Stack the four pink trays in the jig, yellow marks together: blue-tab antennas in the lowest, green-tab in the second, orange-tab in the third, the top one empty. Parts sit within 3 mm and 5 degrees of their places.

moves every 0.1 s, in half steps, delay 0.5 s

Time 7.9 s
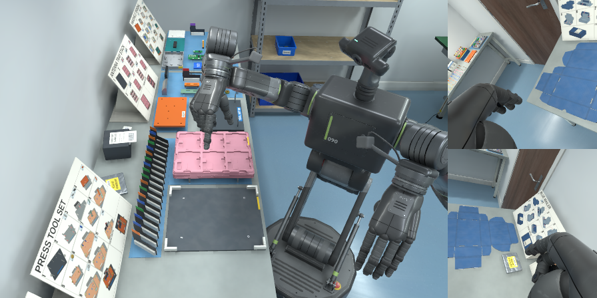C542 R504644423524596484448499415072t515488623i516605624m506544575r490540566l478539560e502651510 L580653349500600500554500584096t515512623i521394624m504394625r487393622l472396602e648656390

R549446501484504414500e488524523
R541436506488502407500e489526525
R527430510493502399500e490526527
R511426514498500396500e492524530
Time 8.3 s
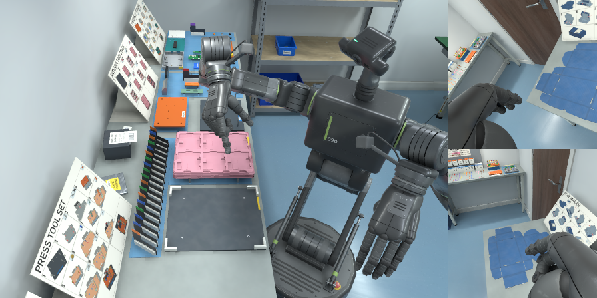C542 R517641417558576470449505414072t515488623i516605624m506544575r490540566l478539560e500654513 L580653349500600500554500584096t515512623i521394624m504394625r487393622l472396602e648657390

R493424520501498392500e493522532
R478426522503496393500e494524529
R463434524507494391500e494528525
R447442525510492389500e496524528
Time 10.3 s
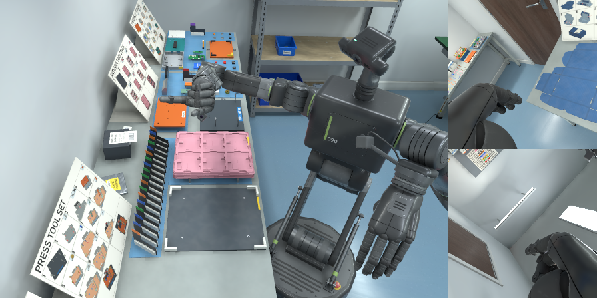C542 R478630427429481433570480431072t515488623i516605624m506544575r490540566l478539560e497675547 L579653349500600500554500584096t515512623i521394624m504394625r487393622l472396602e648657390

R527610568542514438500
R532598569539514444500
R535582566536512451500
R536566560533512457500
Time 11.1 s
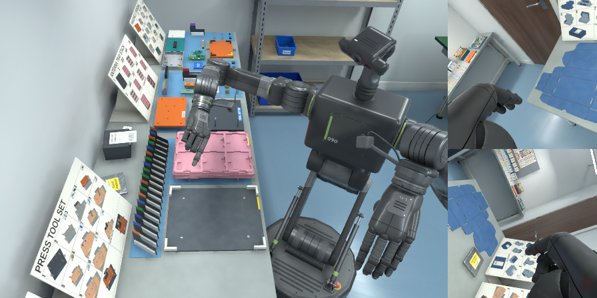C542 R484690450463586464521470407072t515488623i516605624m506544575r490540566l478539560e503680562 L580653349500600500554500584096t515512623i521394624m504394625r487393622l472396602e648657390

R519516524512504486500
R514508515508502490500
hold
R504498502
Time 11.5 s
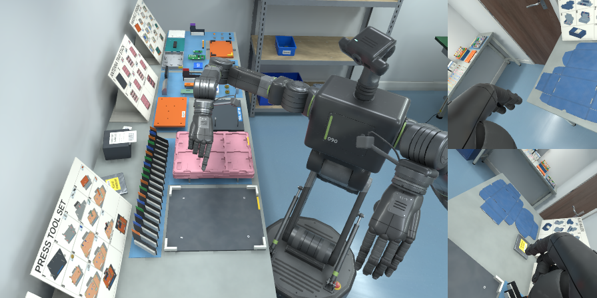C542 R492703463488598486508487401072t515488623i516605624m506544575r490540566l478539560e505681566 L580653349500600500554500584096t515512623i521394624m504394625r487393622l472396602e648657390

hold
hold
hold
hold
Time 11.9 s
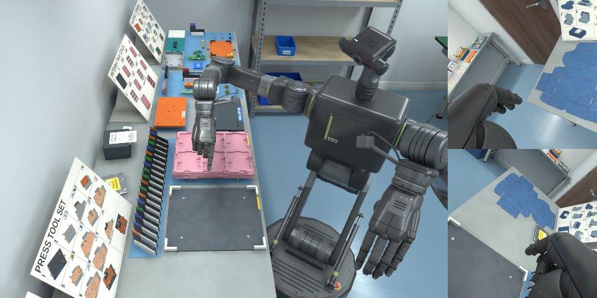C542 R496708469500600496504496400072t515488623i516605624m506544575r490540566l478539560e506682568 L580653349500600500554500584096t515512623i521394624m504394625r487393622l472396602e648657390

hold
R504494500
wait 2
R504498502
R504504511t500506501i499495501
R503510521t500511501i499489501
R505520539t500512501i500489501e523514535 Le500500500
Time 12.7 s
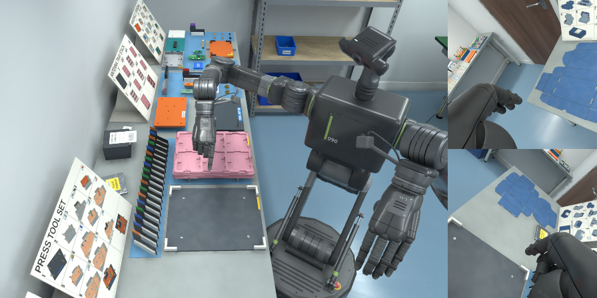C542 R497707469500600496504496400072t515488623i516605624m506544575r490540566l478539560e506682568 L580653349500600500554500584096t515512623i521394624m504394625r487393622l472396602e648657390

R505528555t500511499i500488496
R505532562t500510494i500487488
R505536567t500512487i501486483
R507536566t500511484i501489487
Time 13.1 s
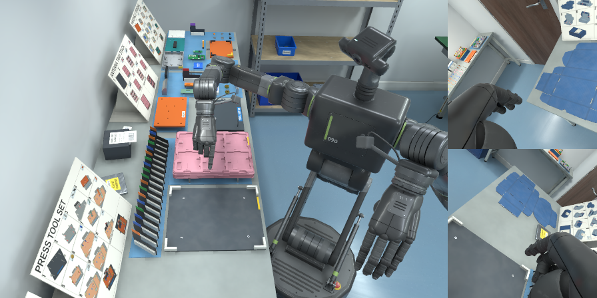C542 R497708471500600496504496400067t515491624i515602625m506544575r490540566l478539560e507682569 L580653349500600500554500584096t515512623i521394624m504394625r487393622l472396602e648657390

R507534566t501510487i502490493
R504536565t501511493i501490498e556518546
R504536565t501510498i500495500
R505536567t500505499i500495500
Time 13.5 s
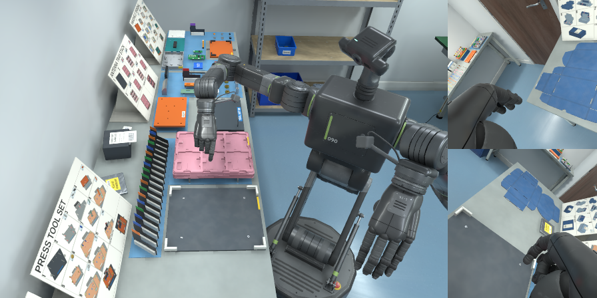C542 R497715482500600496504496400043t515506621i515584618m506544575r490540566l478539560e514685579 L580653349500600500554500584096t515512623i521394624m504394625r487393622l472396602e648656390

R505536567t500501500
R504536565
R504536565t500501500i500498500e555516525
R504536565502500499500t501504500e557518524
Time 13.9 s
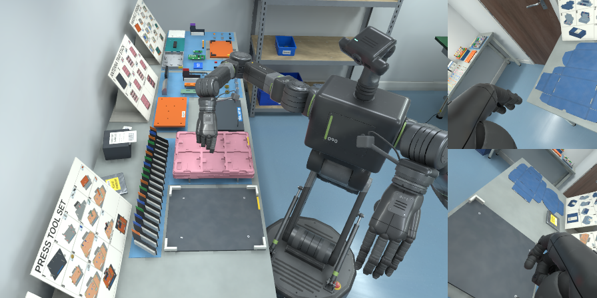C542 R498723497500600496504496400022t516520607i517571608m506544575r490540566l478539560e526688590 L580653349500600500554500584096t515512623i521394624m504394625r487393622l472396602e648657390

R503536563t500502499i500498499m500500499e552514520
R504536565t501506498i501493497m500500497r500501498l501500498e550512517
R505536562t500499500i500499500m500499500r500501500l501500500e546510514
R503540552t500503499i500497499m500500499r500500499l501500499e536510509
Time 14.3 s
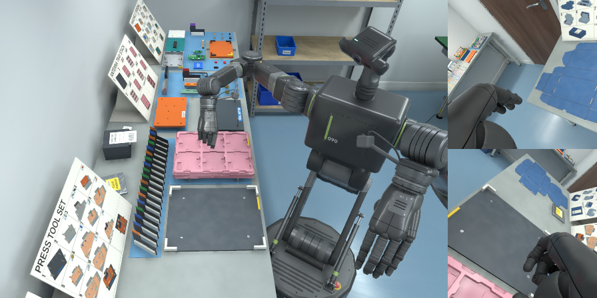C542 R499731511500600496504496400018t517523606i517568608m506544575r490540566l478539560e539690598 L580653349500600500554500584096t515512623i521394624m504394625r487393622l472396602e648657390

R502540538t500499501i499503501m500500502r500500501l500500501e526512505 Le500500500
R501532521e515512502
R501522506t500499501
R500512500
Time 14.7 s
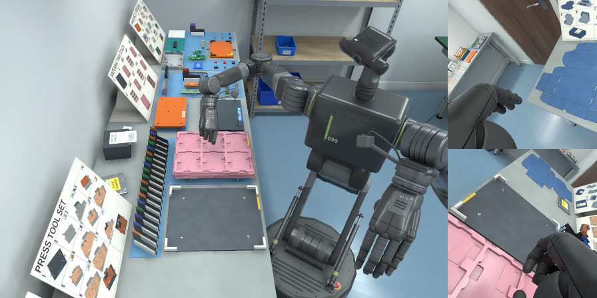C542 R500740526500600496504496400011t517527605i518564606m506544573r490540565l479539559e551694602 L580653350500600500554500584096t515512623i521394624m504394625r487393622l472396602e648656390

R502502499
hold
hold
hold
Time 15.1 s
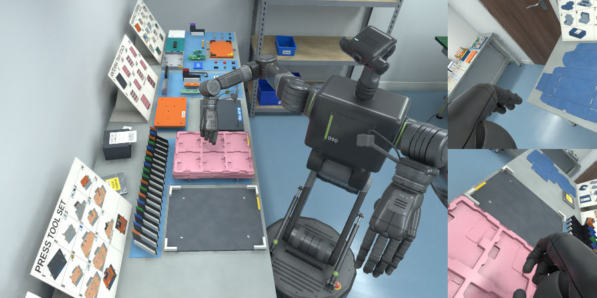C542 R500748533500600496504496400012t517527606i517566607m506543574r490540566l479539560e558696603 L580653350500600500554500584096t515512623i521394624m504394625r487393622l472396602e648656390

hold
R498498497
hold
hold
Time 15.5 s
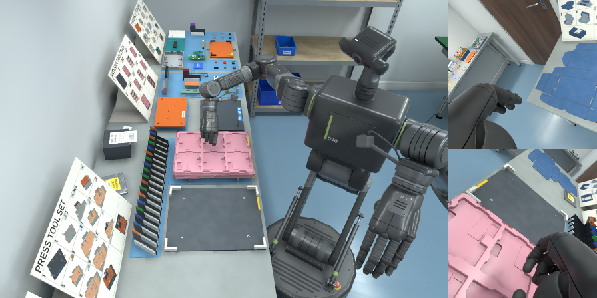C542 R500749533500600497504497400013t517527606i517566607m506543574r490540566l479539560e558697603 L580653350500600500554500584096t515512623i521394624m504394625r487393622l472396602e648657390

hold
R502520499
R502542499
R500558500
R500560500
R500544500
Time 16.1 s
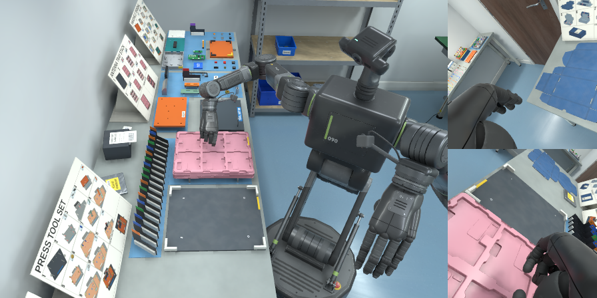C542 R500749533500600497504497400013t517527606i517566607m506543574r490540566l479539560e557697603 L580653350500600500554500584096t515512623i521394624m504394625r487393622l472396602e648657390

R502524499
R502508499e495496499
hold
hold
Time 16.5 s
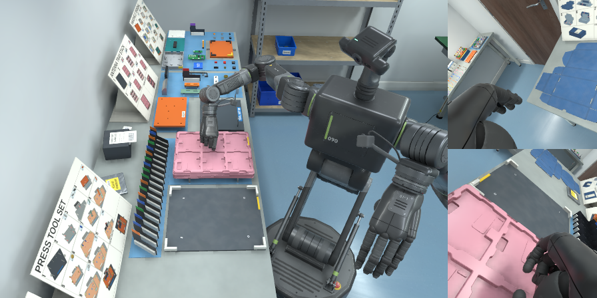C542 R500757533501600497504497400013t517527606i517566607m506543574r490540566l479539560e557698603 L580653350500600500554500584096t515512623i521394624m504394625r487393622l472396602e648657390

hold
Rt501504501i501496501
L501500497
Ri500495500
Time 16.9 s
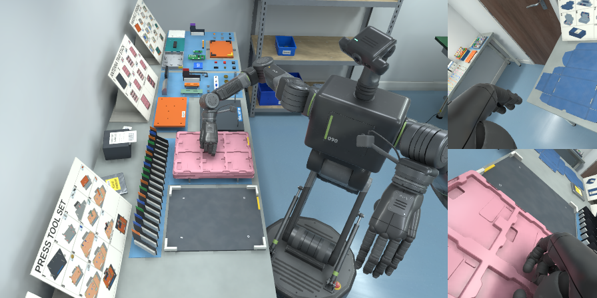C542 R500764533500600497504497400012t517527606i517566607m506543574r490540566l479539560e556699602 L580653350500600500554500584096t515512623i521394624m504394625r487393622l472396602e648657390

Rt500503500i500495500
Ri500495500
Rt500502500i500501500
Ri500499500
Rt500500499i500498499m500500499r500500499l500500499
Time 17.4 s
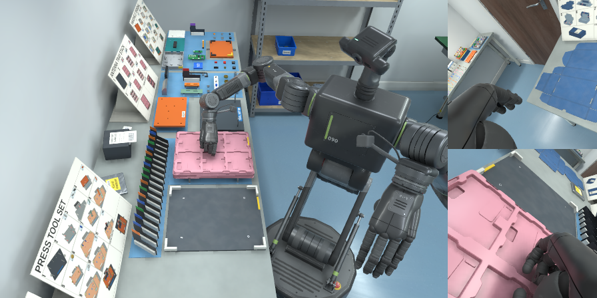C542 R499764533500600497504497400009t517530606i518564608m506543574r490540566l479539560e556699602 L580653350500600500554500584096t515512623i521394624m504394625r487393622l472396602e648657390

Rt501502499i501495498m500500497r500500497l501500498
Rt500504498i501493497l501500497
R502500499i501494498m500500497r500500497
Rt500505498m500500497r500500497l501500497
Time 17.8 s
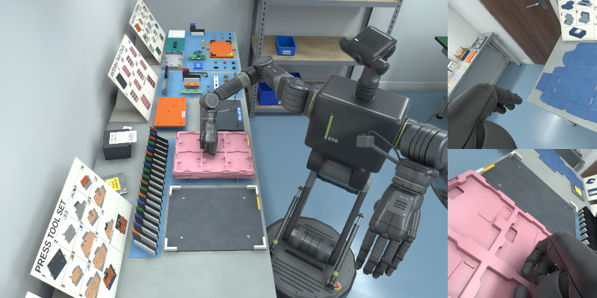C542 R499764533500600497504497400004t517533606i518561608m506543574r490540566l479539560e556699602 L580653349500600500554500584096t515512623i521394624m504394625r487393622l472396602e648657390

Rm500500497
R502498499i501493497m500500497r500500497l501501498
Rm500500497r500500497l500500498
R502496499
R502492499m500500497r500501497l500500498
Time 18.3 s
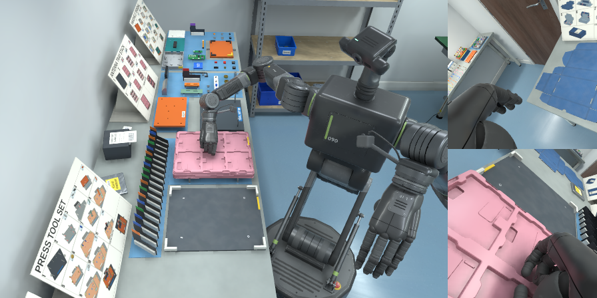C542 R499764533500600496504496400004t518533606i518560607m506544571r490540563l479539557e556699602 L580653350500600500554500584096t515512623i521394624m504394625r487393622l472396602e648657390

R501488497502500499500
R501478495502498499500
R502462492502498496500m500501498r500501499l500501499
R502456476502498496500
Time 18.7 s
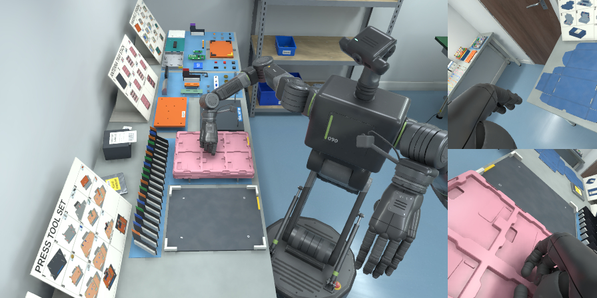C542 R499763533500600497504497400004t518533606i518560608m506544567r490540559l479540554e556699602 L580653350500600500554500584096t515512623i521394624m504394625r487393622l472396602e648657390

R502462450502498496500
R502474422m500501499r499501499l500501499
R502486398
R504494386e418492465
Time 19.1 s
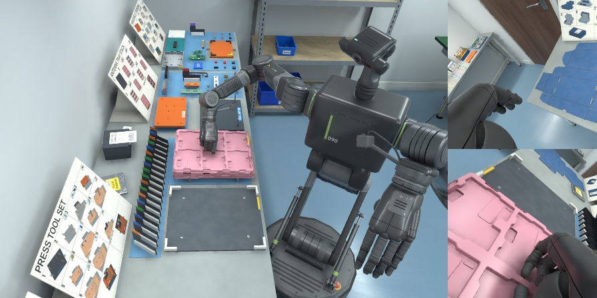C542 R500760533501600497504497400004t518533606i518560608m506544565r490541557l479540552e555698603 L580653350500600500554500584096t515512623i521394624m504394625r487393622l472396602e648657390

R507498384e411490453
R508498381e407490442
R506496382
R506496382
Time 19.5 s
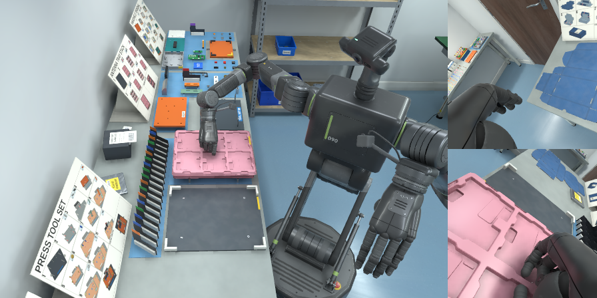C542 R500754520504600499505499400004t518533606i518560608m506545563r490542556l478541551e548694601 L580653350500600500554500584096t515512623i521394624m504394625r487393622l472396602e648657390

R506496382
R506498385
R507498386
R507506398
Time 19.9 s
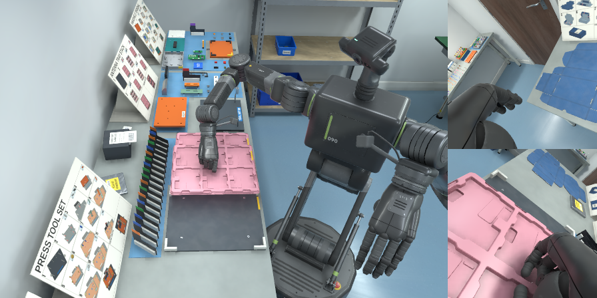C542 R501754495504600499505499400005t518533606i518560608m506545563r490542556l478541551e528691591 L580653349500600500554500584096t515512623i521394624m504394625r487393622l472396602e648656390

R505520418
R503538447
R501554474
R499552494e489502467
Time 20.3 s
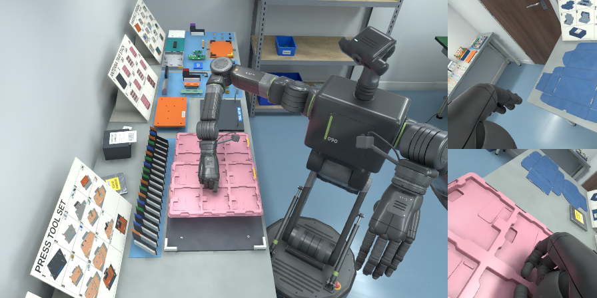C542 R502754470504600499506499400005t518533606i518560608m506545563r490542556l478541551e509686571 L580653349500600500554500584096t515512623i521394624m504394625r487393622l472396602e648657390

R501540502
R501520502
hold
hold
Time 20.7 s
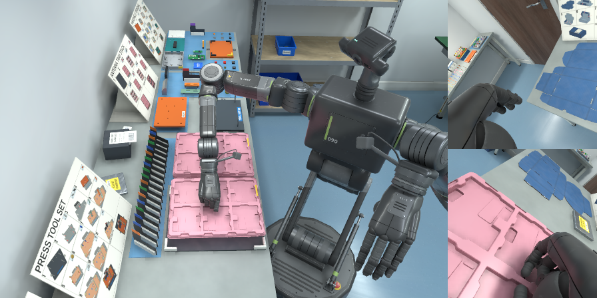C542 R503760454504600499506499400005t518533606i518560608m506545563r490542556l478541551e499683552 L580653349500600500554500584096t515512623i521394624m504394625r487393622l472396602e648657390

hold
hold
hold
hold
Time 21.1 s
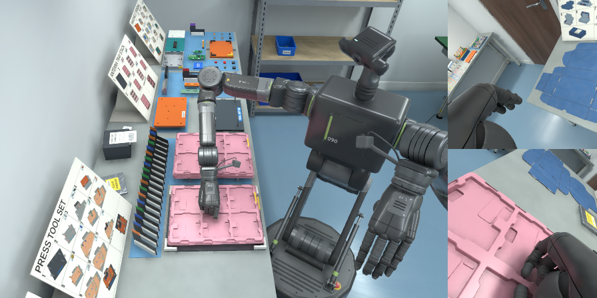C542 R502768454504600499505499400005t518533606i518560608m506545563r490542556l478541551e497684548 L579653349500600500554500584096t515512623i521394624m504394625r487393622l472396602e648657390

R502496503
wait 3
R503504498502502499500
R503512498
R503516501
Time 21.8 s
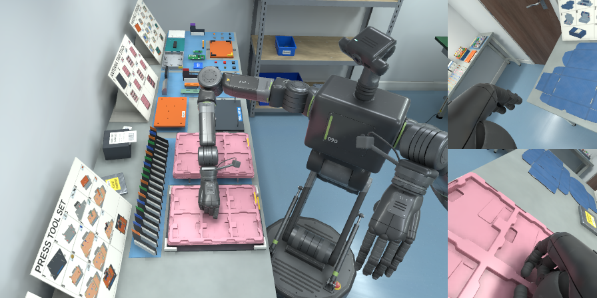C542 R502768454504600499505499400005t518533606i518560608m506545563r490542556l478541551e497684548 L580653349500600500554500584096t515512623i521394624m504394625r487393622l472396602e648657390

R501514502
R503512501
R503512501e500512496
R503510501
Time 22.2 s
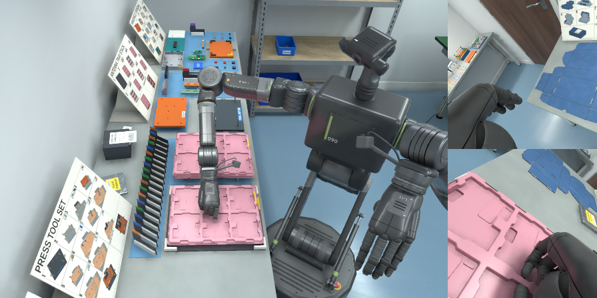C542 R502768454504600499505499400005t518533606i518560608m506545563r490542556l478541551e497684548 L580653349500600500554500584096t515512623i521394624m504394625r487393622l472396602e648657390

R501508502
R503502501
hold
hold
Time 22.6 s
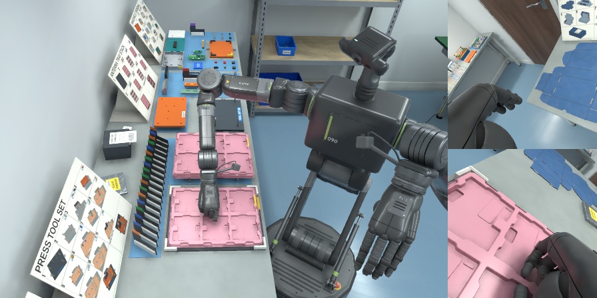C542 R502772454504600500504499400005t518533606i518560608m506545563r490542556l478541551e497685546 L579653349500600500554500584096t515512623i521394624m504394625r487393622l472396602e648657390

R503500501499500498500t500504498i501495498r500501500
Rt500501499i500498499
Rt500499500i500501500r500499500
Rt500498500r500499500
Rt500497501i500502500
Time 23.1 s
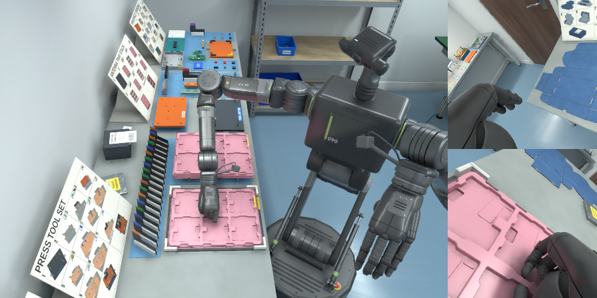C542 R502774454504600499504499400005t518533606i518560608m506545563r490542556l478541551e497686546 L580653349500600500554500584096t515512623i521394624m504394625r487393622l472396602e648657390

Rt500497501i500503500
Rt500495500i499507500m500499502r500500501l500499501
Rt500494500i499507500m500499505r500498503l501498503
Rt499494501i499504500m500500506r500499506l501498505
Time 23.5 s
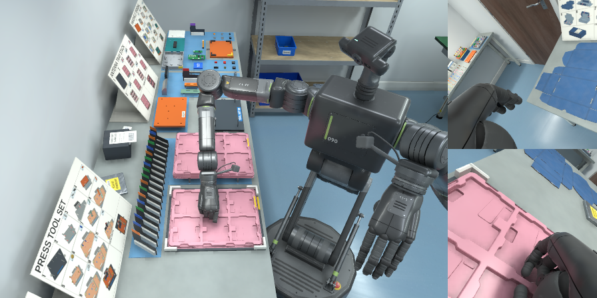C542 R502774454505600499504499400006t518532606i518560608m506545563r490542556l478541551e497686546 L580653349500600500554500584096t515512623i521394624m504394625r487393622l472396602e648657390

Ri499502501m500500506r500499504l501499503
R503496501t500499501m500499507r500500507l500500506
R503486501t500502500i500498500
R503470501t501505498i501496498m500499501r500501501l500500501
R503448501t500507498i501493497m500500497r500500497l501501497
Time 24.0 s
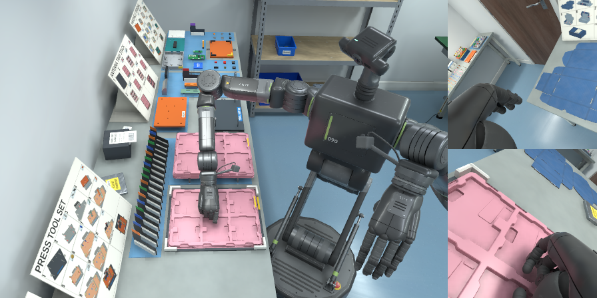C542 R502774454505600499504499400012t518528606i518566607m506544565r490541557l478540552e497686546 L580653349500600500554500584096t515512623i521394624m504394625r487393622l472396602e648657390

R503434501t500500501i500501500m500500501r500500501l501500501
R503440501t500498501r500500502l500500502
R502456499m500500502r500500502l500499502
R502478499m500500501r500500501l500500501
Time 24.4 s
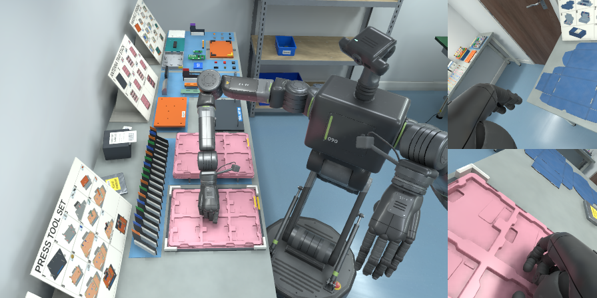C542 R502773454505600499504499400015t517525607i517567608m506543573r490540565l478539558e497686546 L579653349500600500554500584096t515512623i521394624m504394625r487393622l472396602e648657390

hold
hold
hold
hold
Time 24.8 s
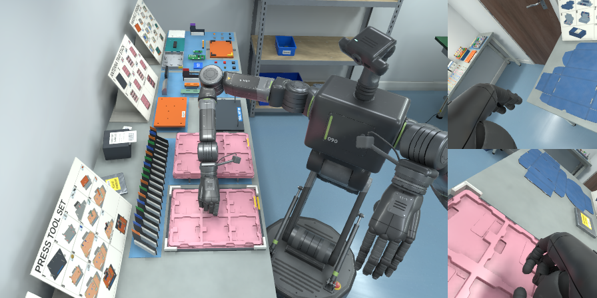C542 R502761454505600499504498400011t517529606i518565607m506543573r490540565l479539559e498684551 L580653349500600500554500584096t515512623i521394624m504394625r487393622l472396602e648657390

Rt500497504i499504506m500500504
Rt501490513i500516515m499504521
Rt501477518i503530517m498526543
Rt497467513i506532510m500549545
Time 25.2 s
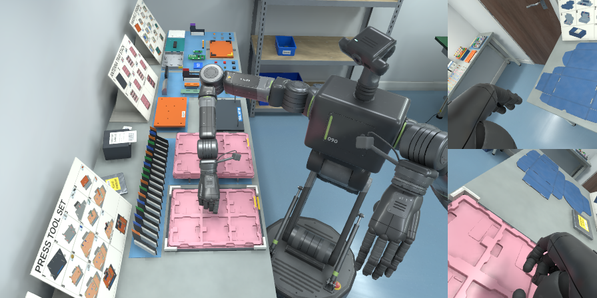C542 R502759454505600499504499400013t518527606i517567607m506543574r490540566l479539560e498684552 L579653349500600500554500584096t515512623i521394624m504394625r487393622l472396602e648657390

Rt498474505i505522502m501558529
Rt498482499i504509499
Rt499493498i502503499m501519500
Rt499496499m500507500
hold
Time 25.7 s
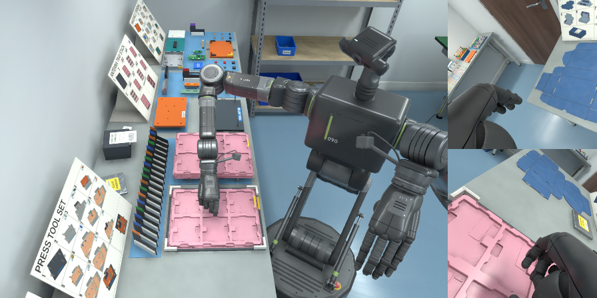C542 R502759454505600499504499400033t518517619i517583622m505547596r490540566l479539560e498684552 L580653349500600500554500584096t515512623i521394624m504394625r487393622l472396602e648657390

hold
hold
R503484501501502502500t500511502i500490502m500494500
R503468501501504502500t500516502i500484502m500488500
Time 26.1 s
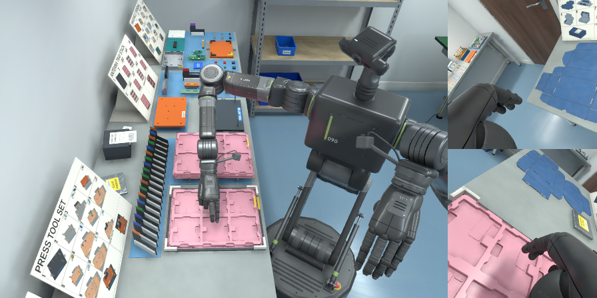C542 R502759454505600499504499400096t516489623i523605624m506604625r490540566l479539560e498684552 L580653349500600500554500584096t515512623i521394624m504394625r487393622l472396602e648657390

R503444501500508500500t500515501i500485501
R500430500500510500500t500511500i500489500m500489500
R488436496501512502500t500509500i500490500m500488500
R476450491501512502500t500512500i500489500m500488500
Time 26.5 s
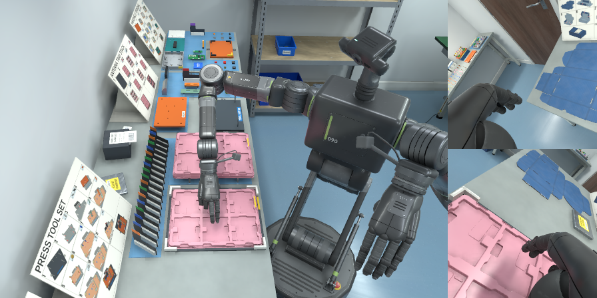C542 R502759454505600499504499400096t515488623i523606624m506607626r490540566l479539560e498684552 L580653349500600500554500584096t515512623i521394624m504394625r487393622l472396602e648657390

R461472486500512500500t500512500i500489500m500488500
R453488484500512500500t500510500i500489500m500488500
R448494482501512502500t500509500i500488500m500488500
R448494482501512502500t500509500i500487500m500488500
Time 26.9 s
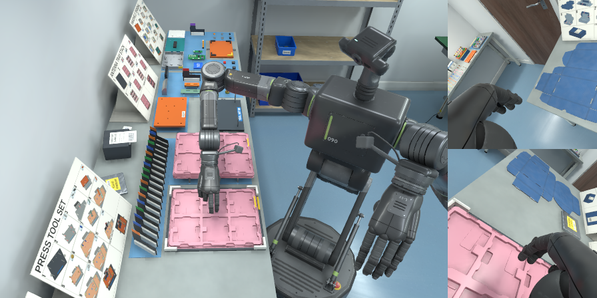C542 R502747454504600499498499400070t515506625i523588626m506593626r490540566l479539560e499683555 L580653349500600500554500584096t515512623i521394624m504394625r487393622l472396602e648657390

R449494481501512502500t500510500i500488500m500487500e490488476
R449496481501514502500t500511500i500493500m500489500
R449494481499512503500t500505499i500496499m500494499
R449496484499512503500t500505499m500496499
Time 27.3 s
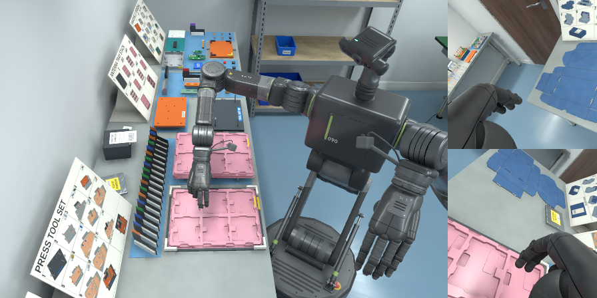C542 R492742451504600499489500401042t515519625i523574626m506577626r490540566l479539560e499681553 L579653349500600500554500584096t515512623i521394624m504394625r487393622l472396602e648657390

R449496484501512502500t500503499i500497499
R448494482501514502500t500501500i501500500
R449494481499512503500t500501500i500499500
R449496481499512503500t500506498i499497499m500497499r500500498l500500498
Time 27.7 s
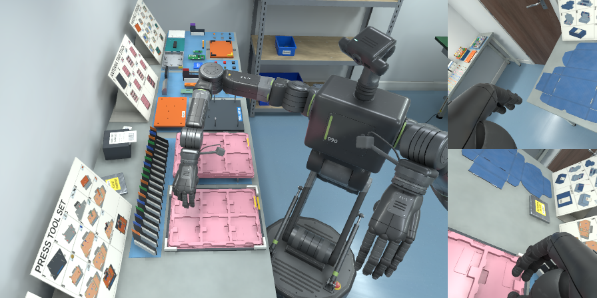C542 R481742447503600500479500402017t515530625i523561626m506563626r490540566l479539560e497680547 L580653349500600500554500584096t515512623i521394624m504394625r487393622l472396602e648657390

R450496483501512502500t500501500i499500500m501500500r500501500l501500500
R449494484501512502500t500499501i500502501m500501501r500500501
R448494482499514503500i501503501r500500501l500500501e495494461
R449494481499514503500e497496460
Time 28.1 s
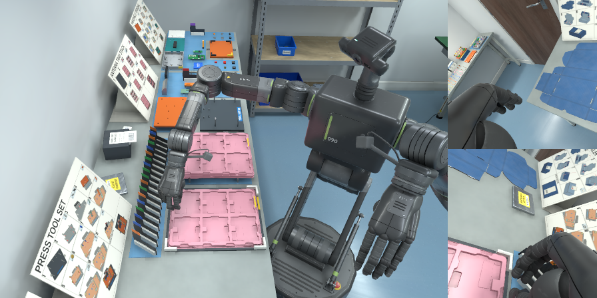C542 R469741443502600500470500405012t515533624i524559625m506560625r490540566l479539560e496679541 L579653349500600500554500584096t515512623i521394624m504394625r487393622l472396602e648657390

R449492481501512502500e499500459
R449496484501512502500e499502456
R450498483501512502500e501502451
R452500482499512503500
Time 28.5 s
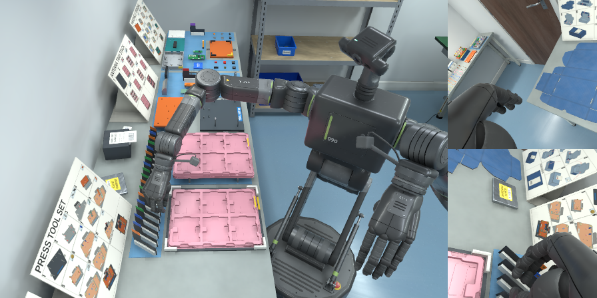C542 R457741439502600500462501408011t515534624i523560625m506560625r490540566l479539559e494679534 L579653349500600500554500584096t515512623i521394624m504394625r487393622l472396602e648657390

R464518487499510503500
R474538492
R486548497501504502500
R497550499
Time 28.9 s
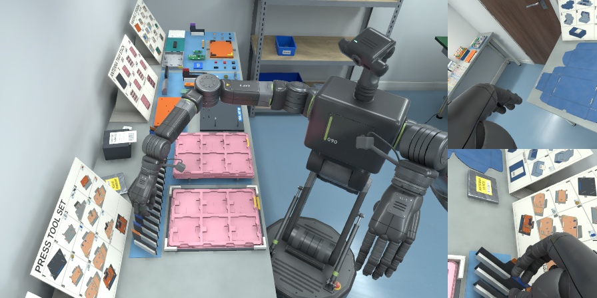C542 R445740435501600500453501412012t515533625i524560625m506560626r490540566l478539560e494679525 L579653349500600500554500584096t515512623i521394624m504394625r487393622l472396602e648657390

R503538501
R503520501
R503504501
hold
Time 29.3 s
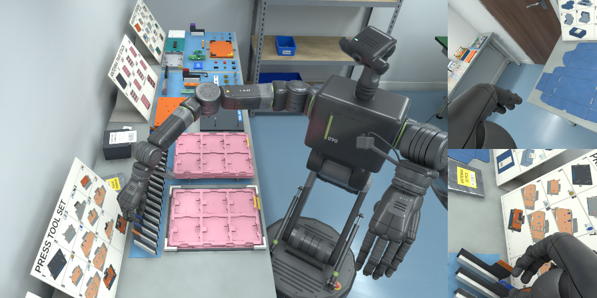C542 R437746433501600500448501414012t515533625i524560625m506560626r490540566l478539560e494682516 L580653349500600500554500584096t515512623i521394624m504394625r487393622l472396602e648657390

hold
hold
Rm501500500
hold
